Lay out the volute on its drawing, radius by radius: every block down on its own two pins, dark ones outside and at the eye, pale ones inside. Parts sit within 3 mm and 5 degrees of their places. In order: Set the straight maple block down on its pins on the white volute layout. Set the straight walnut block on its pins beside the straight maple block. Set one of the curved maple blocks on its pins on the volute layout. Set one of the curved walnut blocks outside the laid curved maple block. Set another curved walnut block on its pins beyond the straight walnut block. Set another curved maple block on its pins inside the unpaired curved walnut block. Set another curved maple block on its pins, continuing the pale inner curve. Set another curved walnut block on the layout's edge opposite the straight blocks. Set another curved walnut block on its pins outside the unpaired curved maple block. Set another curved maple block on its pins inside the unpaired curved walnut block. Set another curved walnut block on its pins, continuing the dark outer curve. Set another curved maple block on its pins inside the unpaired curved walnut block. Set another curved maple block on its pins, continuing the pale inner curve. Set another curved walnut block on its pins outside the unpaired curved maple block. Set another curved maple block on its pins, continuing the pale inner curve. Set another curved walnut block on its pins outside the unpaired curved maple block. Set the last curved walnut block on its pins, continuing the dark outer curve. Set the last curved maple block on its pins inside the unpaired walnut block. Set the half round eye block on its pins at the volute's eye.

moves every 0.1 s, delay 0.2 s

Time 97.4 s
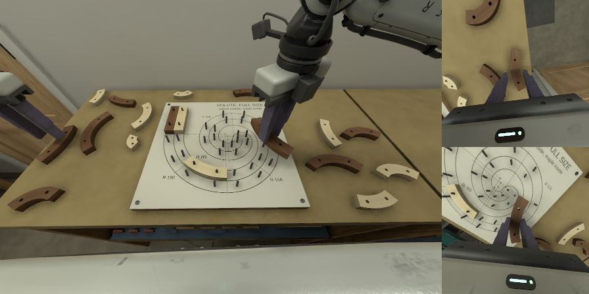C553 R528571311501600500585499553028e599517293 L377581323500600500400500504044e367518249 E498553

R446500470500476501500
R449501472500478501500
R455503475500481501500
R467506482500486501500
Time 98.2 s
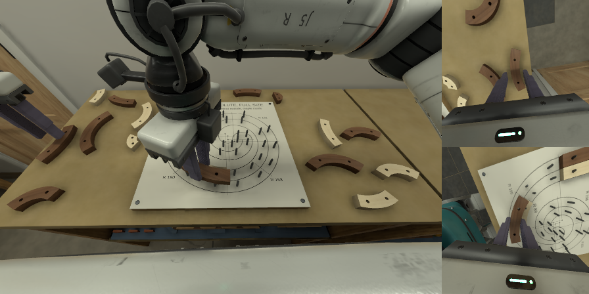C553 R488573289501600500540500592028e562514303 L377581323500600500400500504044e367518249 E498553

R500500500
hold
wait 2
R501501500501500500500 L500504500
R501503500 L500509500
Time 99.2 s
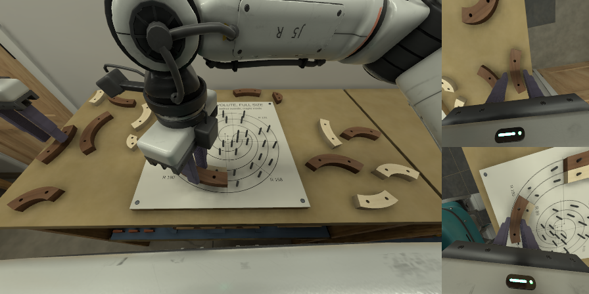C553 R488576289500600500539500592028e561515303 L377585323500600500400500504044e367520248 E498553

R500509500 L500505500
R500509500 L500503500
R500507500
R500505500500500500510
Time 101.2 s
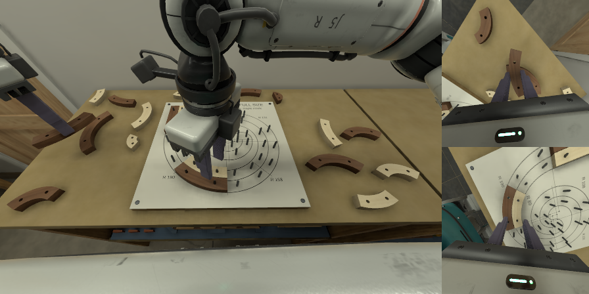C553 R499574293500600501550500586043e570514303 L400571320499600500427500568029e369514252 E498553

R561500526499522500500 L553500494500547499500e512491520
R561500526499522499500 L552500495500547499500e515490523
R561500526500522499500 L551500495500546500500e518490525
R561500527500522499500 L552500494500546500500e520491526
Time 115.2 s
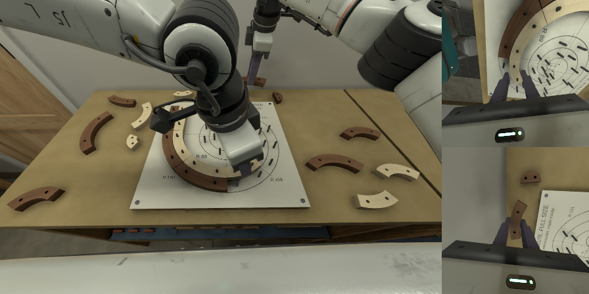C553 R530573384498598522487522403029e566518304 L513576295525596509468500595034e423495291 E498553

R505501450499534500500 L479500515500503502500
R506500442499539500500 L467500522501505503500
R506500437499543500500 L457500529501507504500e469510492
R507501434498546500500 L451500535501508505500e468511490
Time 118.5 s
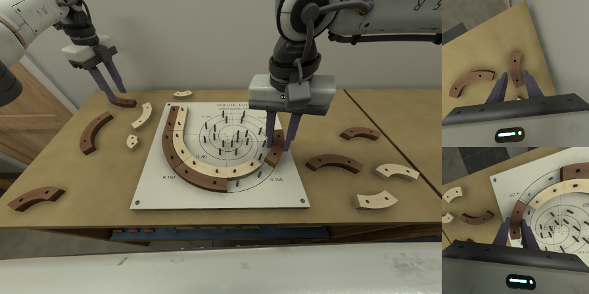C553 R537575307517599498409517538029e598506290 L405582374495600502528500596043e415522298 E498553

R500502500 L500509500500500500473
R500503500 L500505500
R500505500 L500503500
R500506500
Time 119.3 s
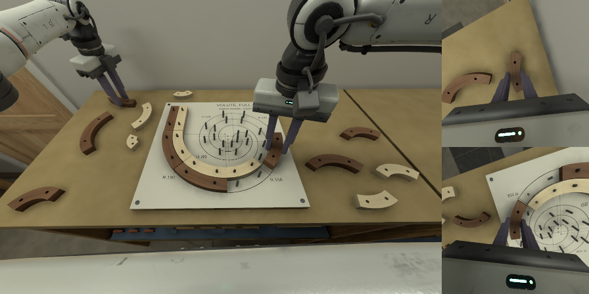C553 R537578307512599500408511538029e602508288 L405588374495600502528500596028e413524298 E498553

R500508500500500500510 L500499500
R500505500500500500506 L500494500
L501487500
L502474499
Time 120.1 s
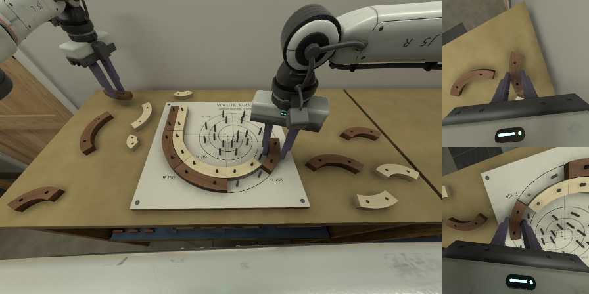C553 R537584307512599499408511538035e602511289 L406577374495600502528499596028e415519298 E498553

R500490500 L536497473499494499500
R500484500 L543500468499492499500e481488485
R501476499500501500500 L550500464499491499500e487487487
R505477497501503500509 L554500460499491499500
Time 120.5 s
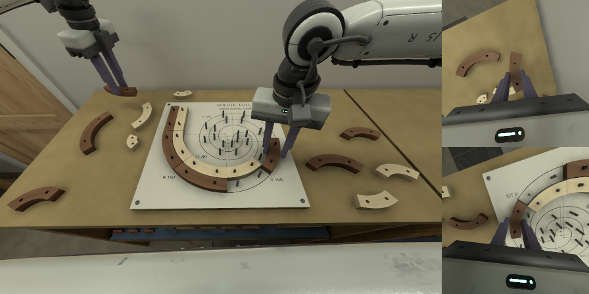C553 R537582307512599500408511538035e602510289 L418571365494600502521499598028e404512291 E498553

R512488493501506501500 L555501459499490499500
R524496487501512502500 L556501460499490499500
R538499480501519503500 L556500461499490499500
R549500473501524504500 L556499460499490499500e516487503
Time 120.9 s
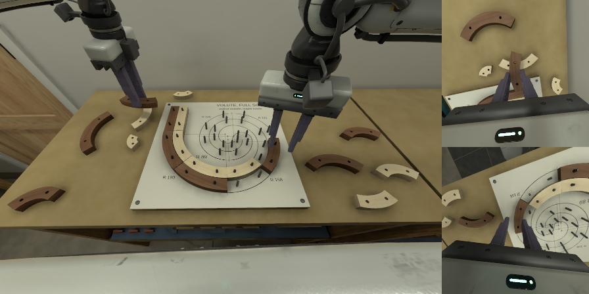C553 R540574306511599500410510543035e605507286 L441571347494600501506499600028e400507286 E498553

R556500469501528504500e553521439 L556500460499490499500
R559500467501530504500e549529429 L556500460499490500500
R559500467500530504500 L556500460500491500500
R557502468499529504500 L556500460500491499500
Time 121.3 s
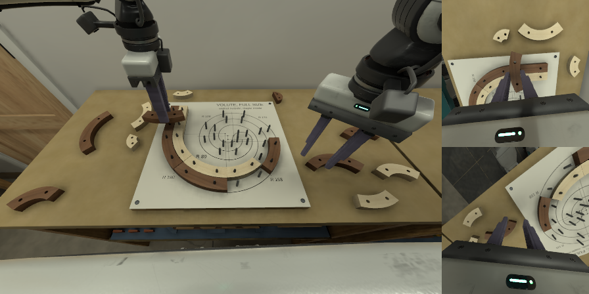C553 R560573295505600500430503571044e625513265 L465571329494600500491499600028e406501287 E498553

R553504470499527504500 L555500460499490499500
R543509476498521503500 L554500461499490499500
R529515484498515501500 L554500461500490499500
R517516491499509500500 L552501463500490499500e545488499
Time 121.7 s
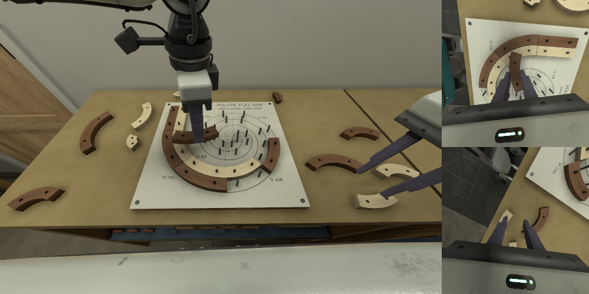C553 R584574280496600500467499595044e638533231 L489571311494600499477499597028e421496291 E498553

R508511496 L547502466500491499500e544490496
R502505500 L538504472500493499500e536495496
R500502501 L526506482499495499500
L515506490
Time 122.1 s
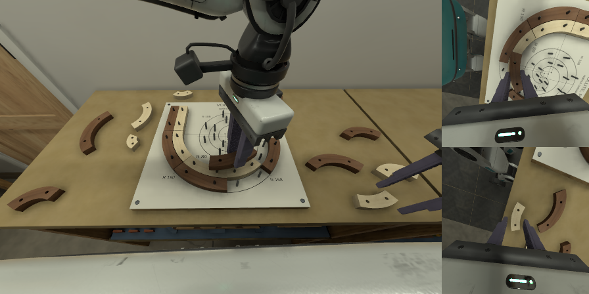C553 R593580275494600499482499598044e637542219 L511571294494600499463499593028e441491290 E498553

L506505496
L501503499
hold
L500500501
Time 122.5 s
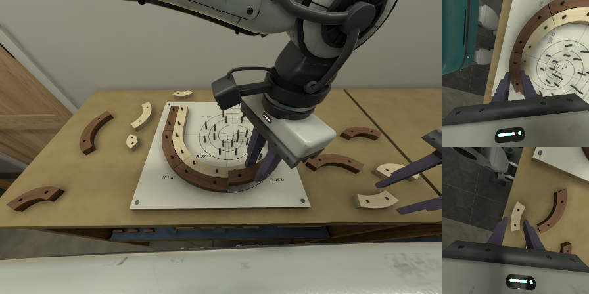C553 R593580275494600499482500598044e637541219 L519574288495600497459500591028e449491290 E498553

hold
hold
hold
R500504500 L499501500500499500500
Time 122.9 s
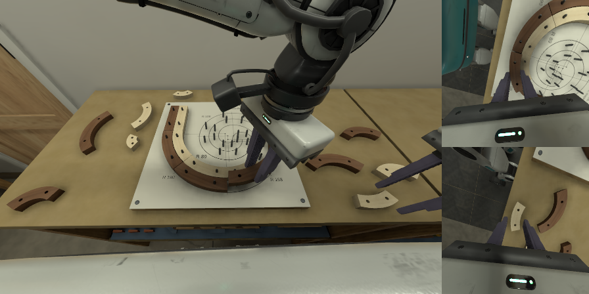C553 R593580275494600499482500598044e637541219 L519574288495600497459500591028e449491290 E498553

R500508500500500499500 L499503500
R500512500 L500505500
R500514501 L500506500
R500512500 L500506500
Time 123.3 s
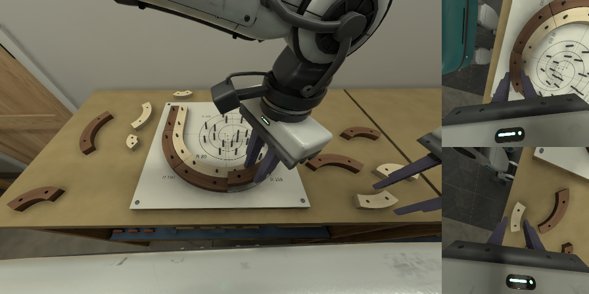C553 R593583275495600499482500598044e637542218 L519575288495600497458500591028e449492290 E498553

R500509500500500500473 L500507500
R500505500 L500509500
R500502500 L500509500
L500507500
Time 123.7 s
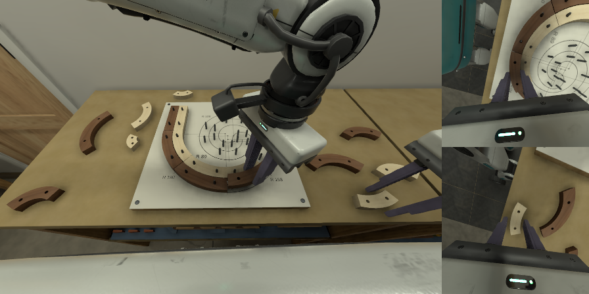C553 R593588276495600499482500598042e636542217 L519578288495600497458500591028e449493291 E498553

L500504501500500500510
L500502501500500500506
L500502500
hold
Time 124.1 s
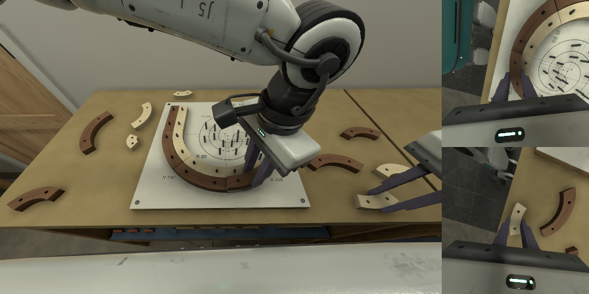C553 R593588276495600499482500598028e636542217 L519581289495600497458500591030e450494291 E498553

R500500500
R500495500e500502503
R500488500e500501507 L500499500
R499474501e502494512 L500495500
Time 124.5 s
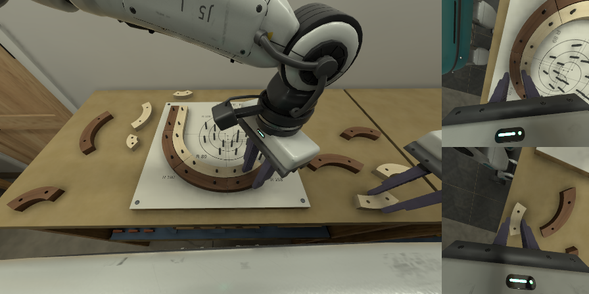C553 R593587275495600499482500598028e636542217 L519581289495600497458500591034e450494292 E498553

R496463502500499500500e503488520 L500489500
R489467506499495500500 L500483500
R480477511499490500500 L498480501500499500504
R468489518500484500500 L491486504500498500500
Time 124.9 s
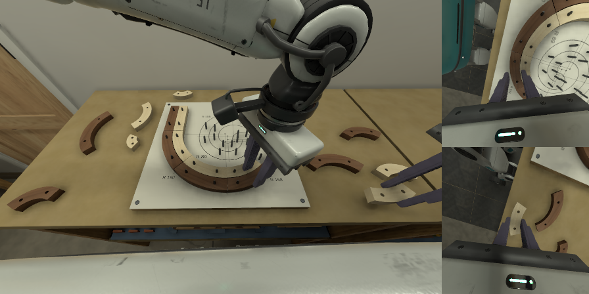C553 R592575276495600499480500598028e637540222 L519578289495600497458500591034e449493291 E498553

R458497524500480501500 L482495506500496501500
R452500527500477501500 L468499511501491501500
R449500529501476501500 L455500516501488501500
R448500529501475501500e473468555 L445500519501486502500e453495493
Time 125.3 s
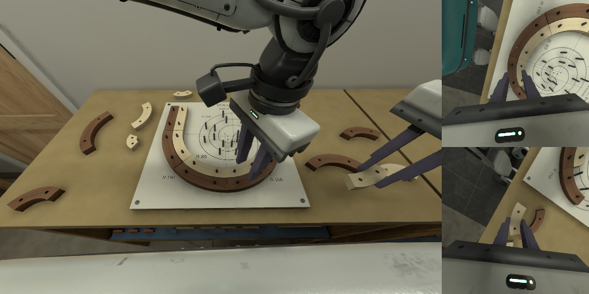C553 R576571285496600497456501590028e636527240 L513573291495600498453500588038e445491290 E498553

R448500529501475501500e467471553 L441500521502484502500e451496488
R448500529501476501500e462478550 L440500522502483502500e450499486
R449501529500476501500e459485547 L439500522502484502500e452502484
R453502528500477501500e460490540 L438500522502484502500
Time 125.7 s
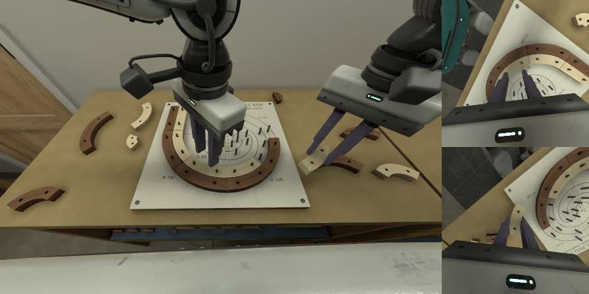C553 R554571298498600496426501567028e625513265 L489573300494600499434497575038e424489287 E498553

R458503524501480501500 L438500522503484502500
R469505518501485501500 L439499521503484503500
R481507512501490501500 L439499521503484503500
R492507506 L440500522503484502500e469509479
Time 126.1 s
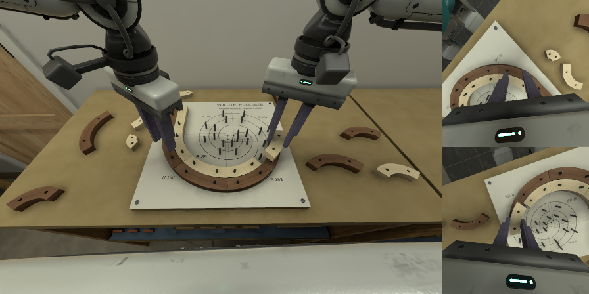C553 R534572309499600494408501540028e607507284 L462573310492600501418493556038e403492279 E498553

R497504502 L439500523503484502500e473509479
L439499523503483502500e477511481
L439499522503484502500e479514484
R501500501500499500500 L439499523503484502500e480519487
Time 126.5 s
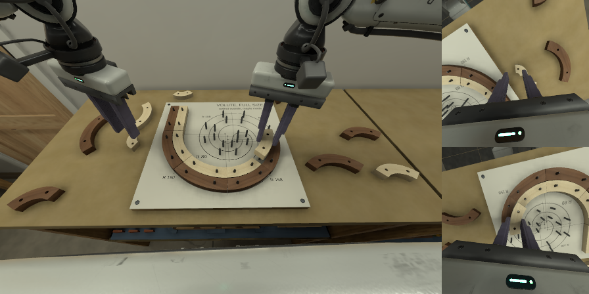C553 R531574311498600495406500534028e602508288 L435573320490599502406490534038e388496270 E498553

L439500522503484502500
R500500500 L443503521503485502500
L450505519503487502500
L464510514503490501500
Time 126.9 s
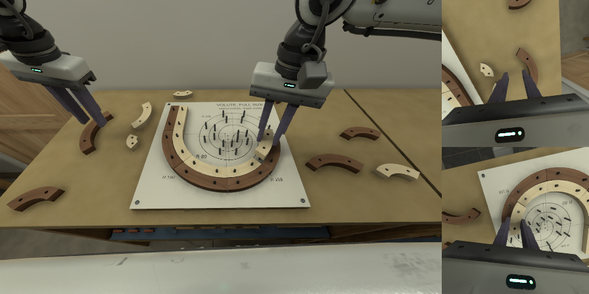C553 R531574312498600495406500533028e602508288 L408573330488599503401488509038e379504263 E498553

L477514509502494501500e494514500
L489512505
L497508503501499501500
hold
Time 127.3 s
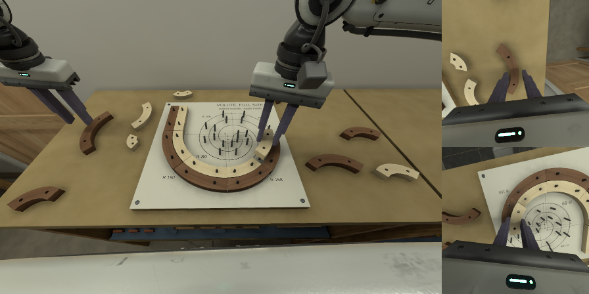C553 R531574311498600495406500533028e602509288 L394578335486599504401487496038e375510262 E498553

hold
hold
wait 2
R500501501 L500505500
R500503501 L501510499
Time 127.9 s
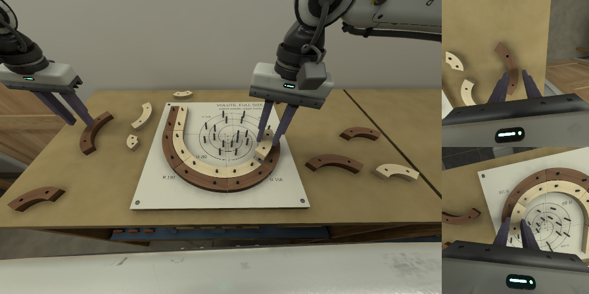C553 R531574311498600495406500533028e602509288 L394580335486599505401486495038e375511262 E498553

R500504501 L501514499
R500505500 L500516500
R500506500 L500514500
R500507500 L500510500500500499478
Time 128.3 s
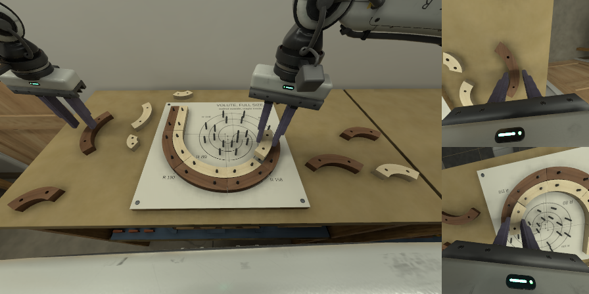C553 R531576312498600495406500533028e602509288 L394583335486599505401486495038e375512263 E498553

R500509500 L500506500
R499509500 L500503500500500500500
R500507500
R500505499500500500510 L500500500
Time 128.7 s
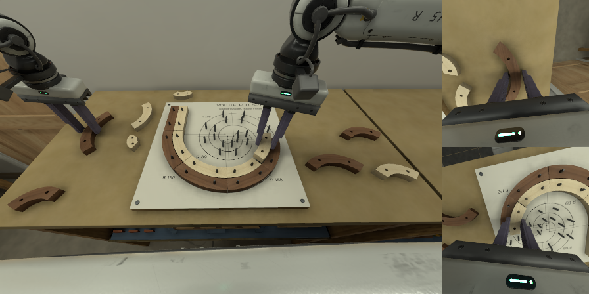C553 R531579312498600495406500533028e602511289 L394588335486599505401487495038e374514263 E498553

R500503499500500500506
R500502500
hold
L500499500
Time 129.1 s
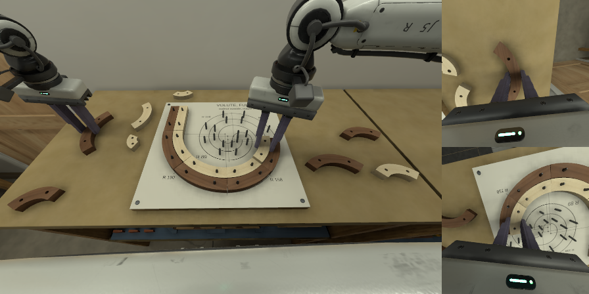C553 R531581312498600495406500533030e602512289 L394588335486599505401486495030e374514263 E498553

L500495500
R500499500 L500487500
R500495500 L501473500500501500500
R500490500 L505463500500502500500
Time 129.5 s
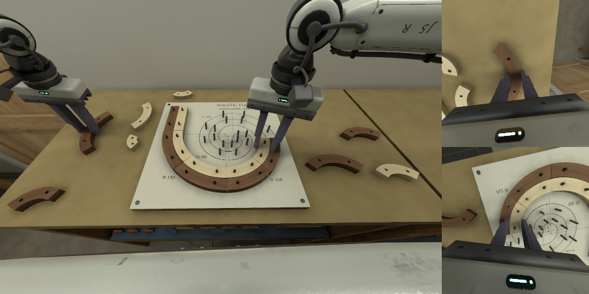C553 R531582312498600495406500533034e603512289 L394588335486599505401486495030e374514263 E498553

R501485500 L515467501500507500500
R502482499500499500510 L526477502500513500500
R508487499501495500500 L541488503499521500500e511488510
R518495497501490500500 L553496503499527500500e515488515
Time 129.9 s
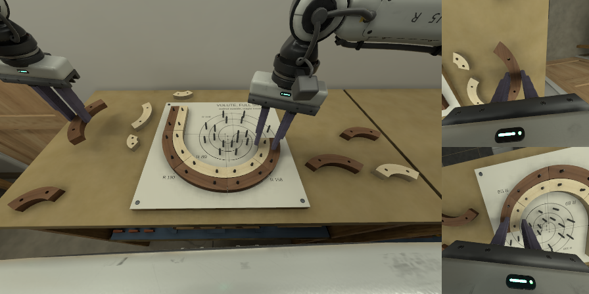C553 R531577312498600495406500533034e603510289 L397574335487599506401486500030e376510263 E498553

R533499495500481501500 L561500503500530500500e517491518
R546500492501473501500 L564500504500532500500e519492520
R555500490501467501500 L566500504500533499500e523493523
R560500490501463500500 L566500503500532499500e525494524
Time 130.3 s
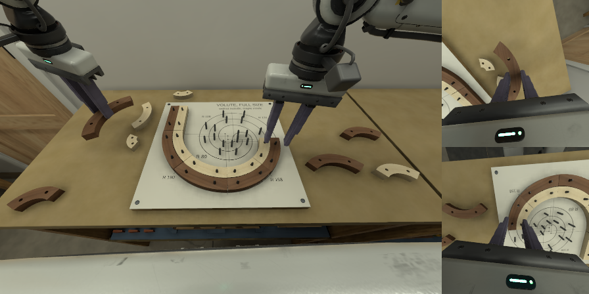C553 R539574310498600496401499517045e609511284 L419571336489599510408486538030e382505269 E498553

R562501490501462500500 L565500503500532499500e528495524
R563500489501462500500 L565500504500533499500
R563500489501462500500 L565500504500533499500
R562500489501462500500 L565500504501532499500
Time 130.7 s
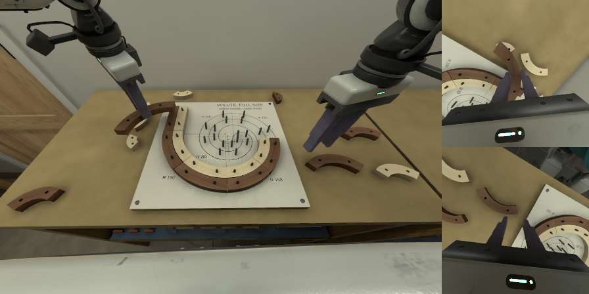C553 R565574306499600498407498464044e627519265 L448571337495599514438486577030e394502280 E498553

R562500489501462499500 L564500504501532500500
R562501490501463499500 L564499504500532500500e544502521
R558503491500465499500 L565500504500533499500e546503518
R551505492500469499500 L565500504501533499500
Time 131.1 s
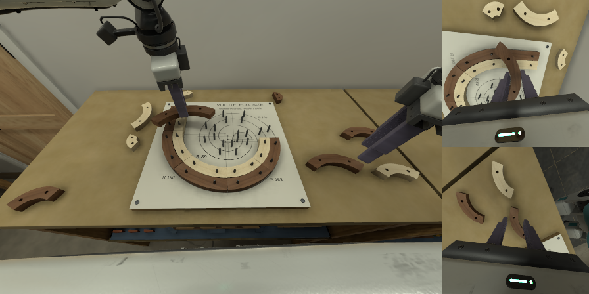C553 R592574300499600499442499419044e636528243 L477571339502599515484486598030e411502290 E498553

R537510494501477499500 L564500504501532499500
R523515497501485499500 L563500504500532499500
R512513499500493499500 L559501504500530500500
R504507500 L552503504501526500500
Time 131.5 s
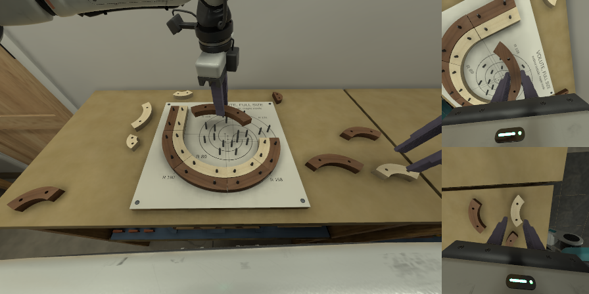C553 R614576296499600500483500401044e638534229 L506571340509599511533487594030e433505297 E498553

R500503501500500499500 L538505503501519499500
L523506502501513499500
R499500500 L511505503
L503504502501502500500
